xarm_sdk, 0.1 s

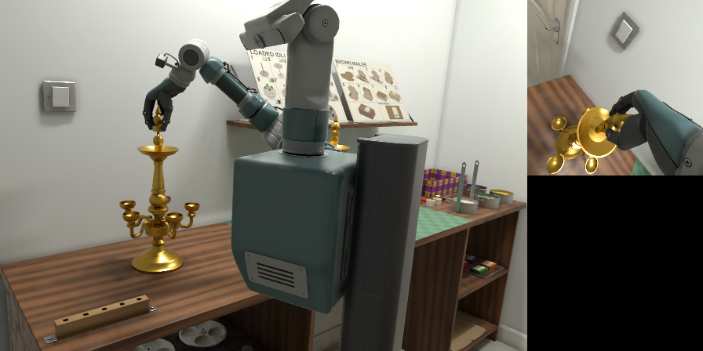R 609 -252 411, 1 3 -100, 100 -1 1, 22, tips 16 30 124, 24 67 125, 6 67 125, -10 42 56, -22 42 51. Base. Camera -235 632 534, 48 -85 -21, -86 -50 5
arm.set_servo_cartesian([608.9, -251.9, 410.6, 179.7, -1.5, 89.6])
arm.set_gripper_position(196)
arm.move_thumb(15.6, 30.0, 123.7)
arm.move_index(23.8, 66.9, 124.9)
arm.move_middle(6.4, 67.4, 124.6)
arm.move_ring(-10.5, 42.4, 56.0)
arm.move_little(-21.8, 41.7, 51.1)
base.move(0.0, 0.0, 0.0)

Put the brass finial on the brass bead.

arm.set_servo_cartesian([609.3, -253.4, 406.9, 179.6, -1.5, 89.6])
arm.set_gripper_position(64)
arm.move_thumb(17.4, 49.5, 117.0)
arm.move_index(22.2, 56.2, 122.0)
arm.move_middle(6.1, 58.2, 121.3)
arm.move_ring(-10.7, 42.7, 55.7)
arm.move_little(-21.2, 41.1, 51.7)
